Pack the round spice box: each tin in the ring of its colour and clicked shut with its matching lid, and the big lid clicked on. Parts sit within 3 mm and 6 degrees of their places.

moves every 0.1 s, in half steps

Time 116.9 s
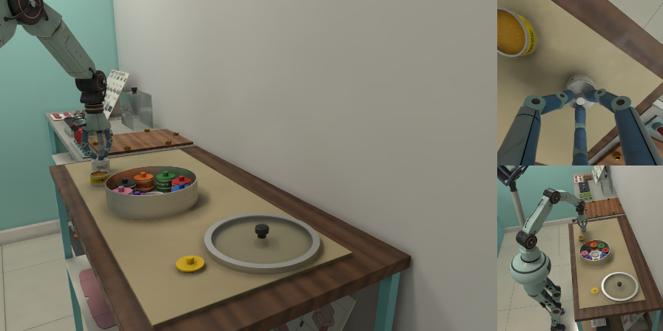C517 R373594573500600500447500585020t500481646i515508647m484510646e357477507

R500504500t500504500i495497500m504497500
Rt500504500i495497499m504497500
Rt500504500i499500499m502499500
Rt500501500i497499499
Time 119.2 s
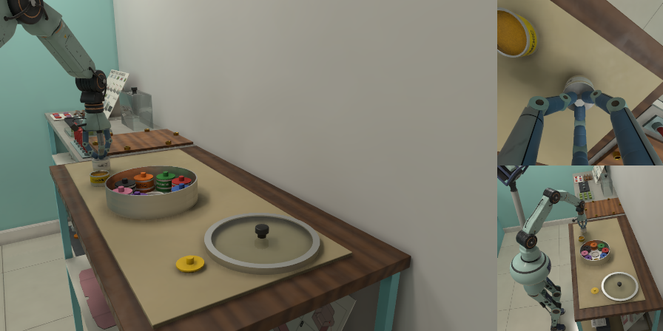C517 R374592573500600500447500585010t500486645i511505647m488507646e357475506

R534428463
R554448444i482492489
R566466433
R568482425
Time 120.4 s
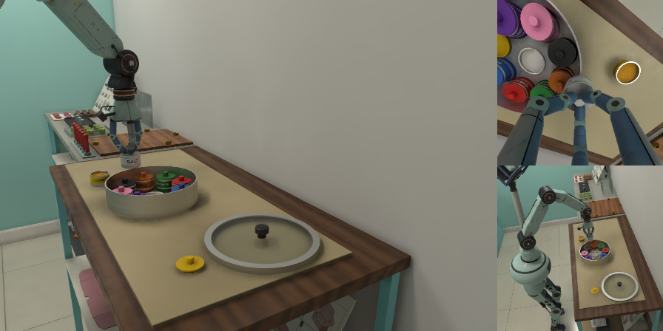C517 R414576529500600501447499585010t500486645i511505647m488507646e373457477

R572496423
R568498425
R559498436
R550498447
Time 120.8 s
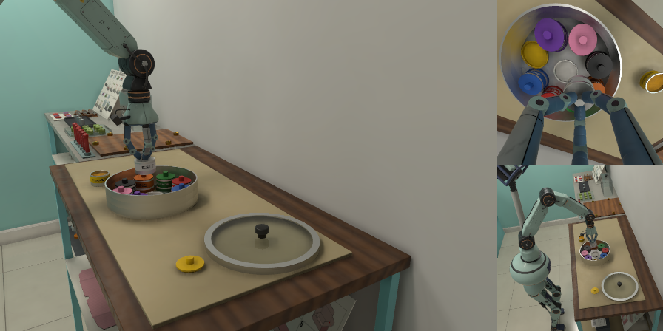C517 R429576513499600501447499585010t500486645i511505647m488507646e378456470

R534498463
R521500475
R510500488
Ri482491488m515491491
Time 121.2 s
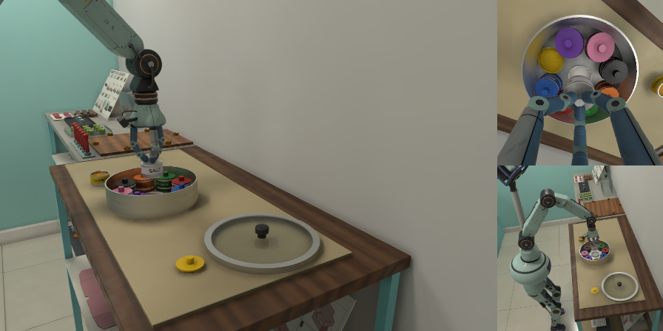C517 R434576507500600500447499585010t500486645i511505647m488507646e381456468

hold
hold
hold
R497514501
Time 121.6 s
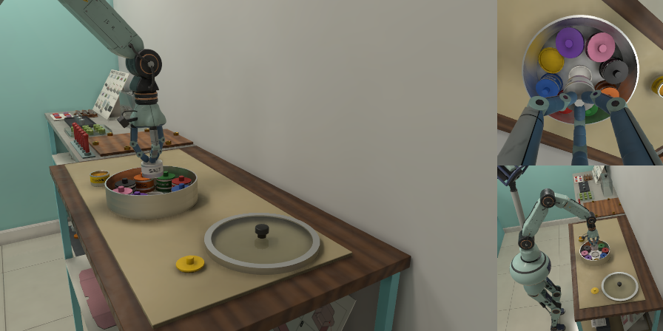C517 R434576508500600500447500585010t500486646i510505646m488506646e381456468

R497530501
R497546501
R500552500
R500550500
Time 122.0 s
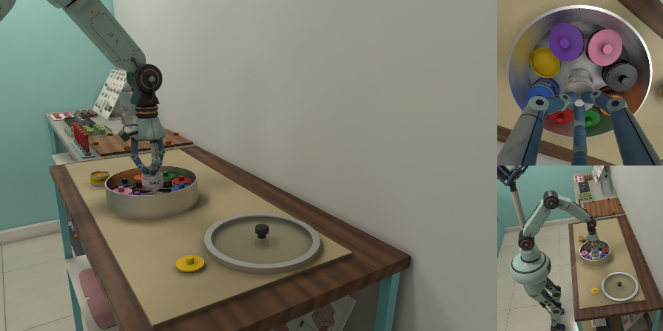C517 R433586508500600500447500585010t500486646i510505646m488506646e384460471

R500542500
R500532500
R500524500
R500518500
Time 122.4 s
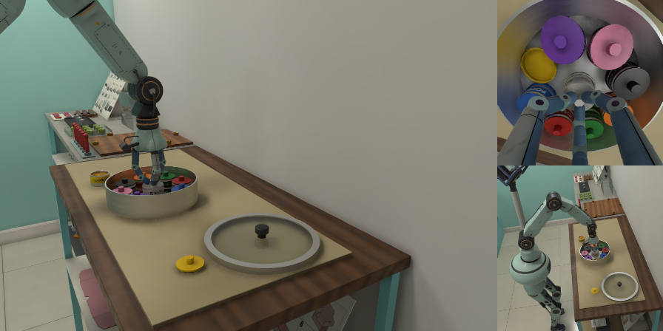C517 R433593508500600500447500585010t500486646i510505646m488506646e387464473

R500514500
R500508500
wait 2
R500502500t500506497i491495495m508496496
R500500500t500499500i499500500m501500500
R500498500t500498500i502501500m498501500
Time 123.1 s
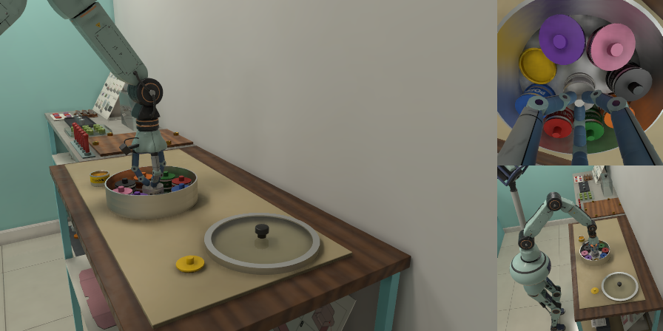C517 R433593508500600500447500585013t500485646i511505646m487507646e388465473

Rt500496500i503502500m497502500
R500498500
Rt500499500m498501500
Rt500499500i504503500
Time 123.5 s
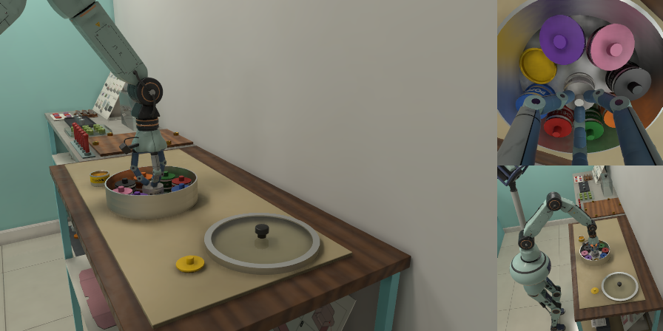C517 R433593508500600500447500585018t500482646i514507646m484508646e388464473

Rm499501500
R500498500t500495500i506505500m496503500
R500482500t500495501
R501462496
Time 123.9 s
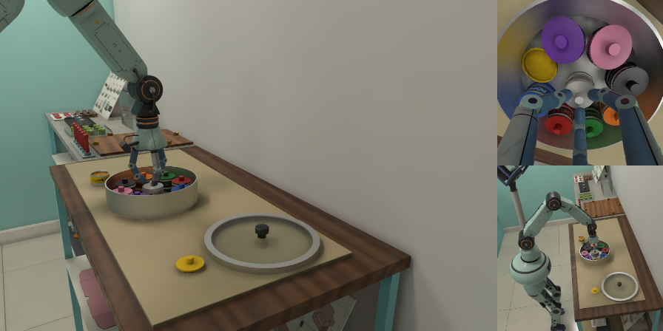C517 R434590508500600500447500585029t500477646i520511646m481511646e387464473

R508446481
R515444462m499501500
R530468436
R540496414
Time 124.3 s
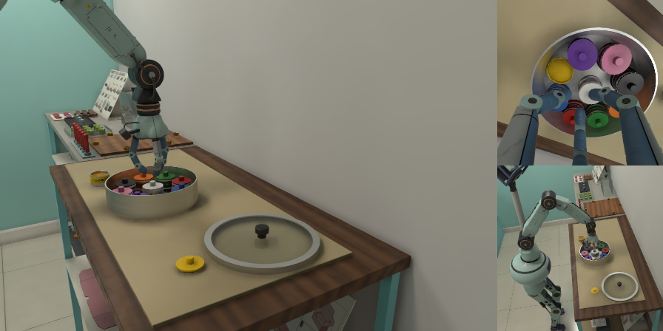C517 R438582497500600501447499585031t500477647i520512646m480512646e384458466

R545512403
R545514403498500499500
R545514403
R545514403
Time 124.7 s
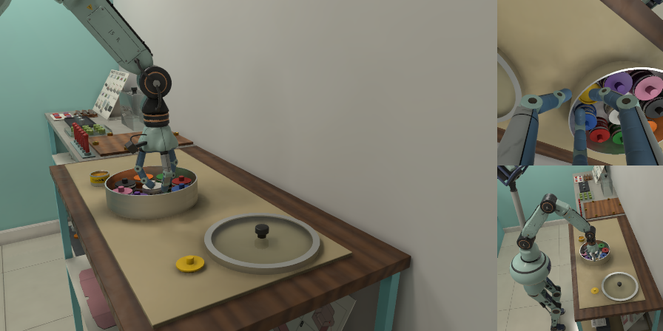C517 R448585476500600501447499585031t500477647i520512646m479512646e390459457

R545512403
R544512404
R543514402
R543514402
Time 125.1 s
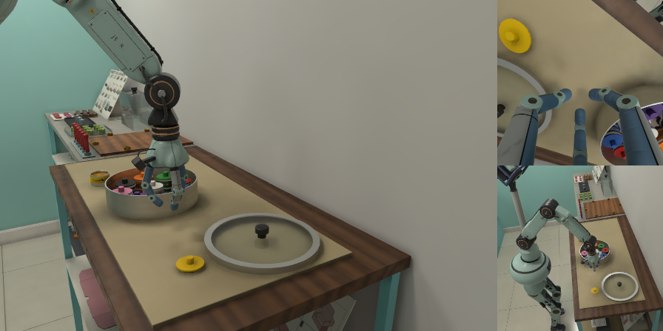C517 R457587455500600501447499585031t500477647i520512646m479512646e396462448

R543512402
R545512403
R544514404
R542514408
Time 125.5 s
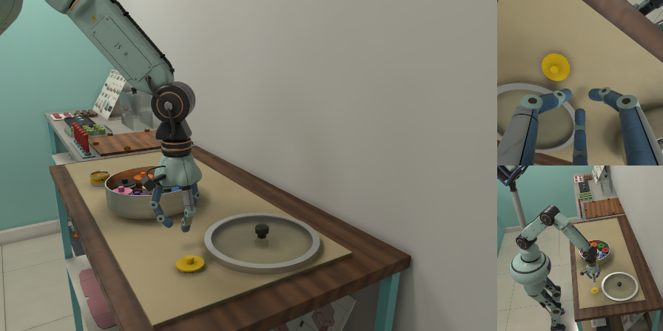C517 R466590434499600501447499585031t500477647i520512646m479512646e403467438

R537520419
R527528437
R518528462
R509524482
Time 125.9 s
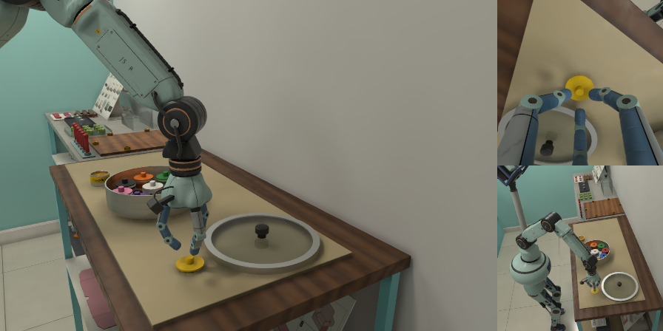C517 R472596422500600501447499585031t500477647i520512646m479512646e408473430

R502514494498500499500
hold
R500500500
hold
hold
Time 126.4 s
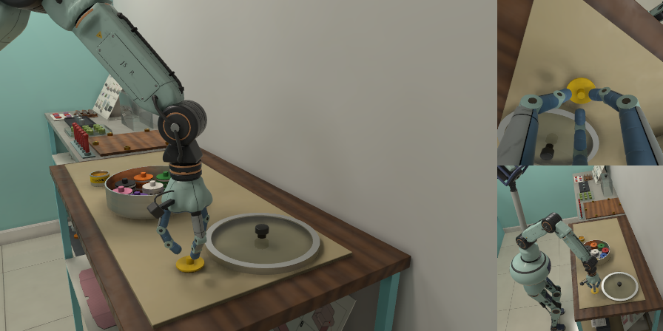C517 R472597422500600500447500585031t500477647i520512646m479512646e409474430

R501516503t500505500i497498500m504498500
R499532504
R499532504t500505500i497498500
R499520502t500505500i497498500m504498500
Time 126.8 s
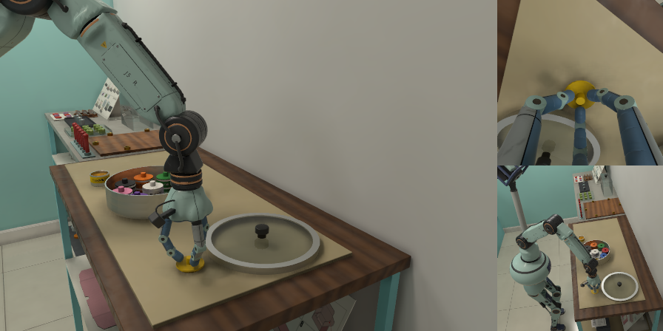C517 R472602423500600500447500585023t500482647i517510646m483510646e411477430

Rt500505500i497498500m504498500
Rt500505500i497498500m504498500
Rt500505500i496498500m504498500
Rt500503500i496498500m504498500
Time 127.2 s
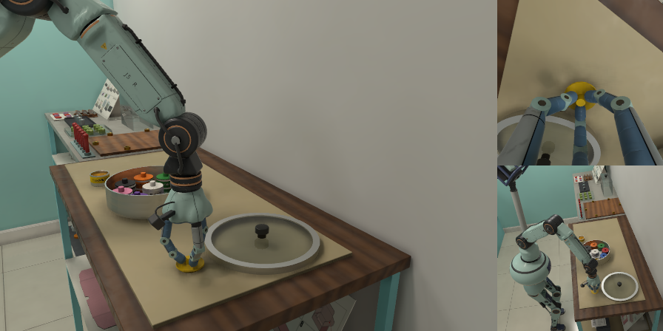C517 R472602422500600500447500585014t500487647i514508646m487508647e411477430

Rt500500499i496498500m500499500
Rt500504498i497498499m503497498
Rt500510495i492495495m510494494
Rt500514493i486492491m516492491
Rt500514493i485492491m516491490
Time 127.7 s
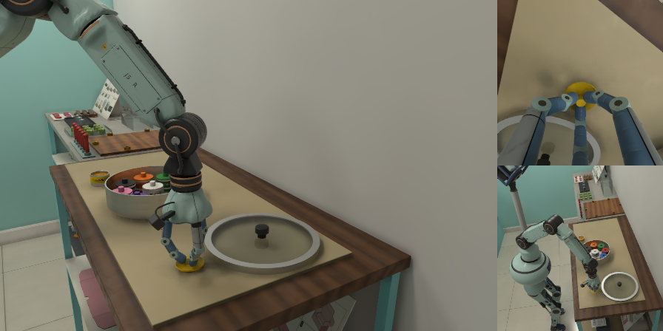C517 R472603423500600500447500585010t500488646i512507646m488507646e411477430

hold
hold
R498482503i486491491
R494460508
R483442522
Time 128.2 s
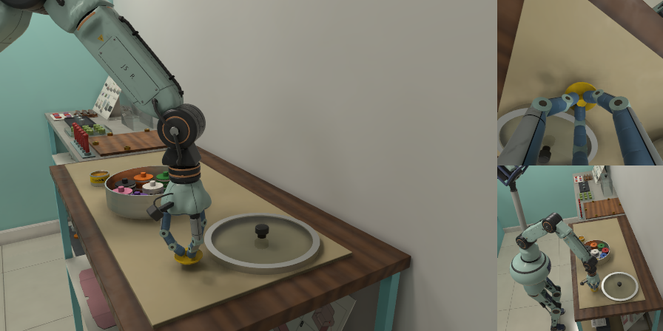C517 R471597424500600500447500585009t500490646i513505646m488506646e409475431

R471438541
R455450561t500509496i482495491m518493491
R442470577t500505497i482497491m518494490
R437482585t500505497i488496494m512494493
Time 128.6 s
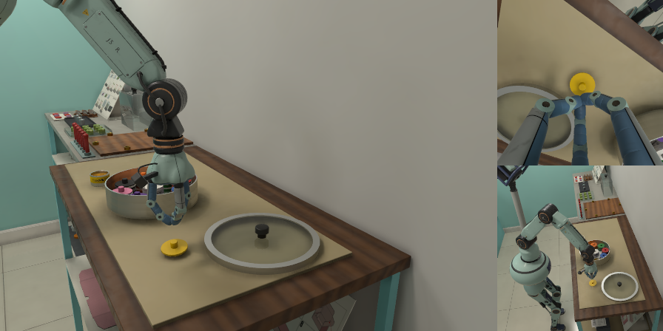C517 R460588438501600500447500585000t500496643i508504644m493504644e400464437

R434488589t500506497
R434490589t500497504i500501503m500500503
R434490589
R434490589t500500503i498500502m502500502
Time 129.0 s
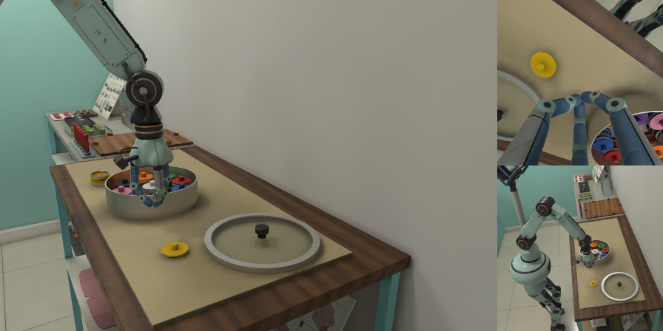C517 R446585457501600499447501585002t500494646i510505647m491505647e391457447

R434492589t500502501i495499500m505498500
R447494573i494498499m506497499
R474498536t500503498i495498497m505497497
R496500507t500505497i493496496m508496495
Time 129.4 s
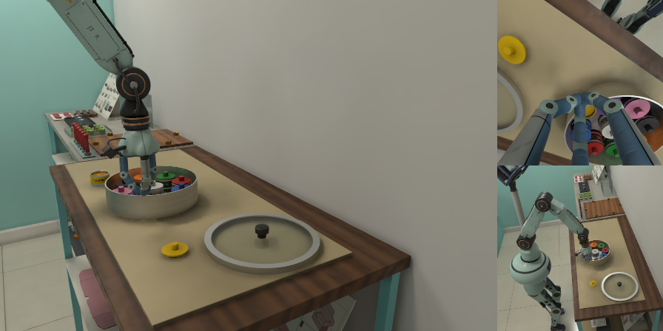C517 R437584469501600499447501585000t500494647i508504647m492504648e385454453

Rm507496496
R503502495500500500500t500504498i495497497
R511504483t500497499i500500498m500500498
R524508468t500487500i509505499m491505499
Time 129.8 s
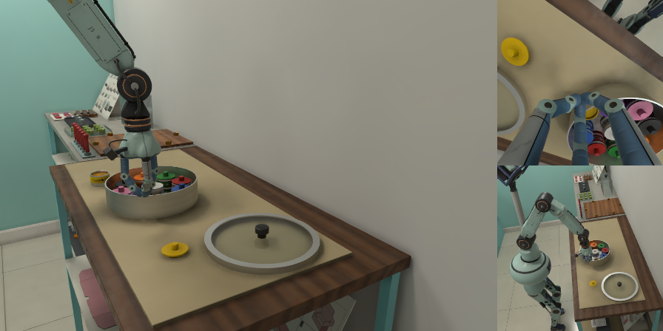C517 R439585467500600499447501585001t500493646i508505646m492505647e386454452

R537512450t500482500i513507500m487507499
R547514440m488507500
R553516430
R556518422i503502500
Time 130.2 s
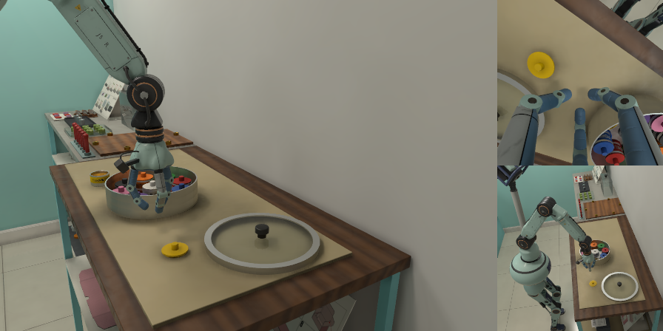C517 R449588453500600500447500585031t500476647i520511647m480512646e392458447

R557518420
R555520428
R544526440
R533530454500500500500
